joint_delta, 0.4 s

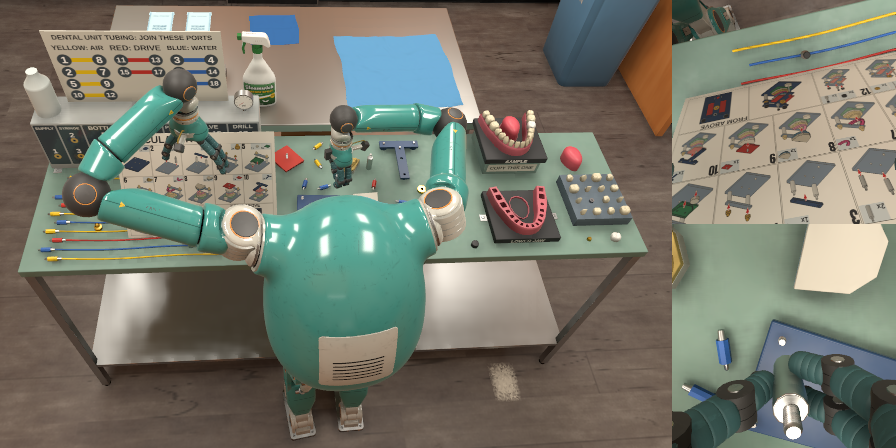R joints 91 44 -61 121 -88 99 82, 354 -54 111, 0 0 -100, -97 -23 0, 7, tips 0 -13 145, 12 11 146, -12 12 146. L joints 117 105 -66 125 -53 108 122, 290 328 306, -1 0 -100, 35 94 0, 126, tips 0 75 145, 12 -74 147, -12 -74 147. Torso joints 462. Base. Camera -715 210 1387, 57 -15 -81, -17 -98 6

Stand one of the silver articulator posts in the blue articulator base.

R492494492495489499314493t500509496i500494498m500491496 B500500500
